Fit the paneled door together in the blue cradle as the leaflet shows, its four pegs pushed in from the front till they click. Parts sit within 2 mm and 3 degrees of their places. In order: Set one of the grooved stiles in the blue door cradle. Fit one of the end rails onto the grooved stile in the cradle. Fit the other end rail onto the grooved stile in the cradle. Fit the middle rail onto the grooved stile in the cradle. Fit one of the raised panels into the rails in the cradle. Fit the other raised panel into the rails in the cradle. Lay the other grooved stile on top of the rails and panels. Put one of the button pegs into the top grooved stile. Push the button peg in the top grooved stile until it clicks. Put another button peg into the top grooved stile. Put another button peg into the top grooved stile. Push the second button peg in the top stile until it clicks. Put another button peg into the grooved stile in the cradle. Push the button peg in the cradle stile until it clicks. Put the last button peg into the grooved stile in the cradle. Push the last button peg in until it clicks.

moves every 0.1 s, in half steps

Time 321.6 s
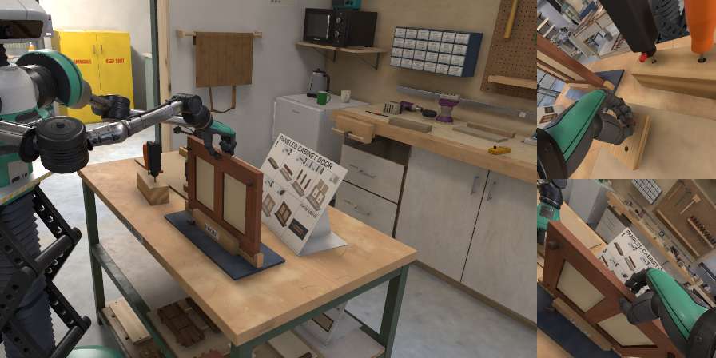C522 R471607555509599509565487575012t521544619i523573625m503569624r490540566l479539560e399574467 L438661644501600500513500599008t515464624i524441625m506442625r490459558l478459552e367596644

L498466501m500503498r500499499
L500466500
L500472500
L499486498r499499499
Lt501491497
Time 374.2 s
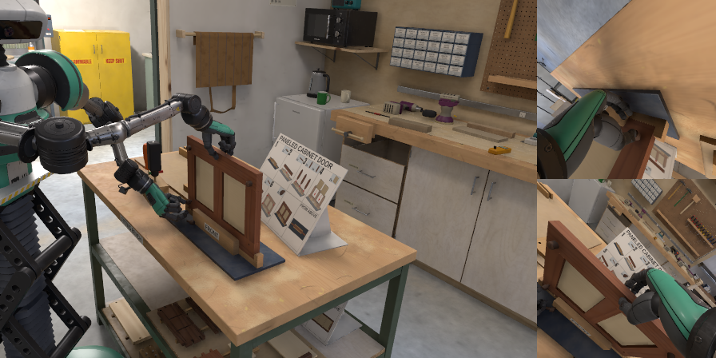C522 R471607554509599509565487575012t521544619i523573625m503569624r490540566l479539560e399575467 L440662583581528552477434571025t515473623i524433625m507432625r490459566l479461560e359604643

L522500516
L523502518t500502501
L523502518t500502502
Lt500503502
Lt500504502
hold
L523502518t500505502
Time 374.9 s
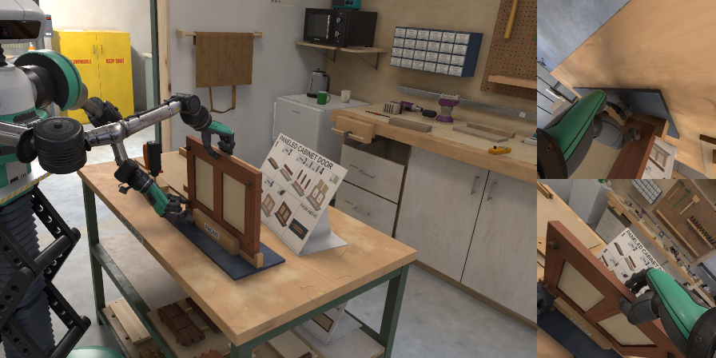C522 R471607554509599509565487575012t521544619i523573625m503569624r490540566l479539560e399575467 L440662583581528552477434571024t515472624i524433625m507432625r490459566l479461560e359604643

Lt500506502
L522500520
L521498518500502500500t499507501
L513496514
Lt499509501
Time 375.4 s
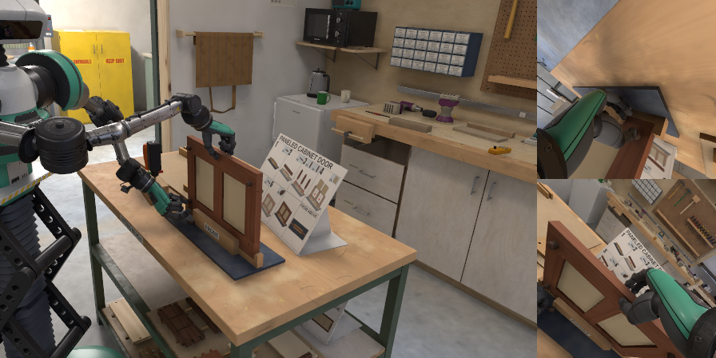C522 R471607554509599509565487575012t521544619i523573625m503569624r490540566l479539560e399575467 L441661584581528552477434571023t516470624i524433625m507432625r490459566l479461560e359603644

Lt498510502
Lt498511502
Lt498512502
L509500508t498516502i500497501m500497501
L501500502t498517501e504496501
L489498493502500499500t497518501i500498500m500498500
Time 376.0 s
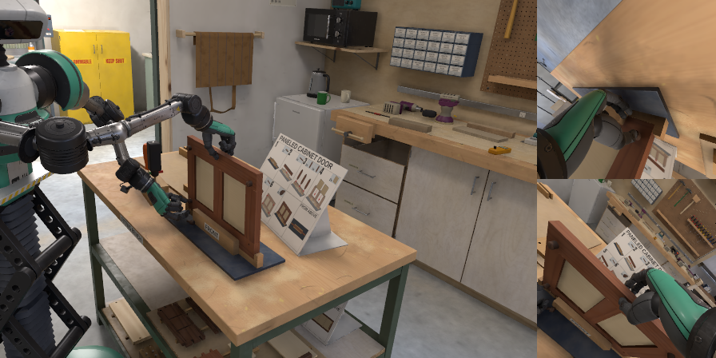C522 R471607554509599509565487575012t521544619i523573625m503569624r490540566l479539560e399574467 L441661584581528552477434571035t515480625i524430626m507430626r490459566l479461560e359603644

L478496486504502499500
L467498477506506498500t500497500
L467496477511510494500t501491499
L472496480518516492500t501490499
L476494485522520490500t501494499
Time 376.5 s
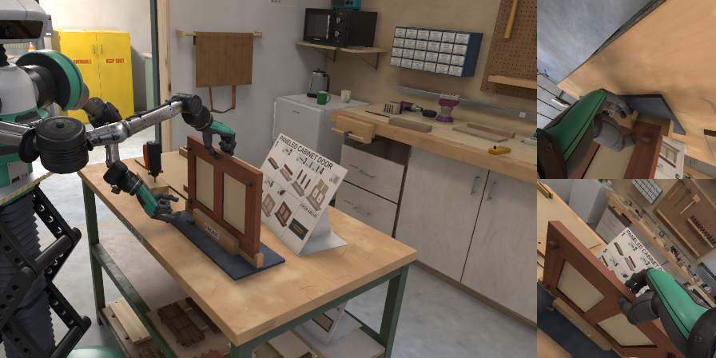C522 R471607554509599509565487575012t521544619i523573625m503569624r490540566l479539560e399574467 L434661579586520548480429567034t514479624i524430625m507430625r490459566l479461560e358605643

L477494487523522488500
L479494488525522487500
L480494486525522487500
L480494486526522489500
L479494488526522489500
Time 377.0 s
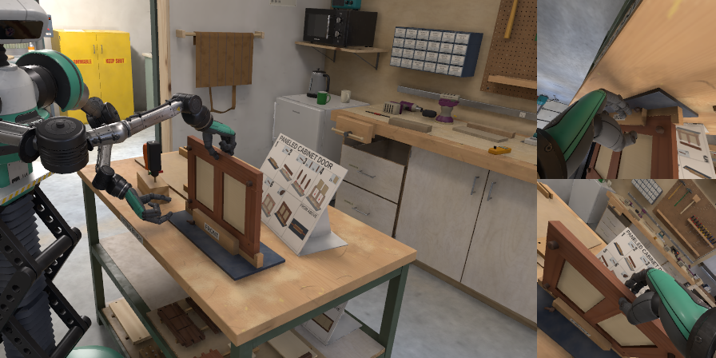C522 R471607555509599509565487575012t521544619i523573625m503569624r490540566l479539560e399574467 L428658574596500530484415551032t515477624i524430625m507430625r490459566l479461560e356605643

L480492490525522487500
L479494488525522487500
L479494488524522490500
L481492487524522490500
L481492487525522487500
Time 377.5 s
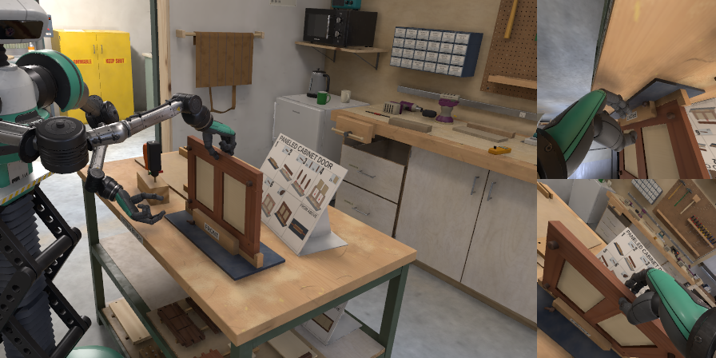C522 R471607555509599509565487575012t521544619i523573625m503569624r490540566l479539560e399574467 L423656570599485508483407533032t515477624i524430625m507430625r490459566l479461560e354604644

L482492489525522487500
L482492489526522489500
L482492489524522490500
L484494491523520488500
L487494492520518489500
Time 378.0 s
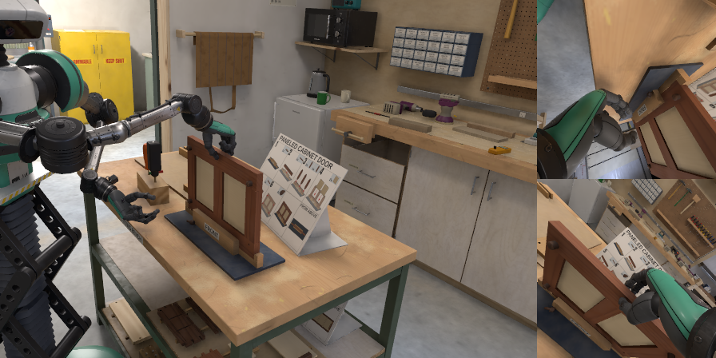C522 R471607555509599509565487575012t521544619i523573625m503569624r490540566l479539560e399574467 L418654566596476484478404515032t515477624i524430625m507430625r490459566l479461560e354601646

L489494491516514492500
L492496494511510496500
hold
hold
L500498500
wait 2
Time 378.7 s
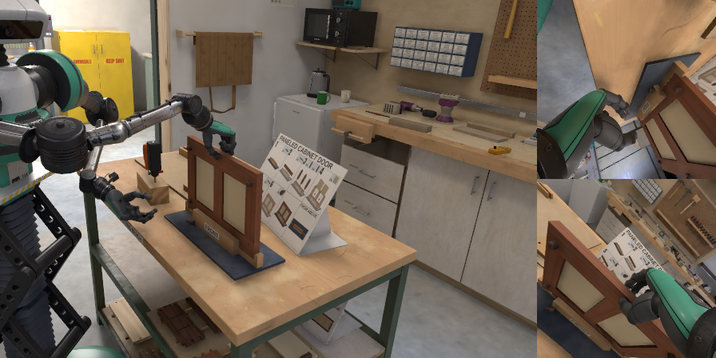C522 R471607555509599509565487575012t521544619i523573625m503569624r490540566l479539560e399574467 L417653565594475477476403511032t515477624i524430625m507430625r490459566l479461560e354600647

R502498499
R502498499500498500500
hold
hold
Li500499500
Lt500504501i500494501m499503498
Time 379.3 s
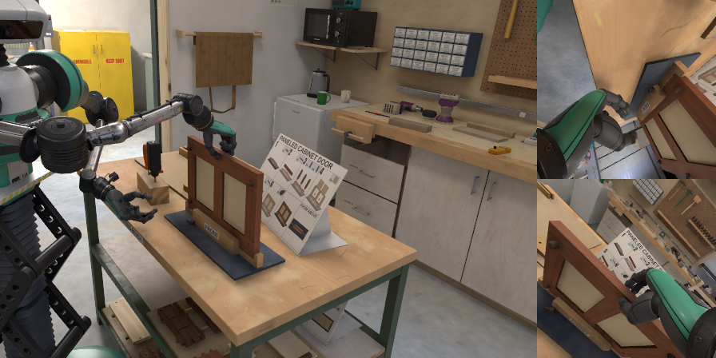C522 R472607554509599509564487576012t521544619i523573625m503569624r490540566l479539560e399574467 L417653565594475477476403511032t515477624i524430625m507430625r490459566l479461560e354600647

Lt500514502i498483502m498516487
Lt500526501i496476501m499526467
Lt500529498i495472497m500520462
Lt500522497i494481497m501509469
Li495490497m501502481
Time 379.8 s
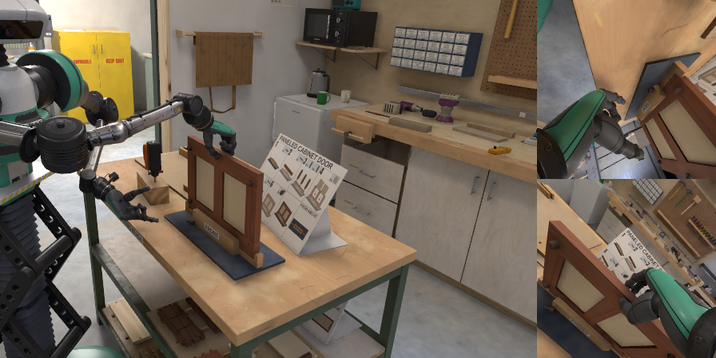C522 R472607554509599509564487576012t521544619i523573625m503569624r490540566l479539560e399574467 L417653565594475477476403511066t515508624i518397625m505456584r490459566l479461560e354600647

Li497497499
Lm500500495
hold
Rt500523486i499480495m501484494 Lt501499501i500506502
Rt500510495i500492498m501493498 L500498500494498500500t501493502i500513502
Rt500499500i500501500m500501500 L503498501488494502500t500489501i500516501
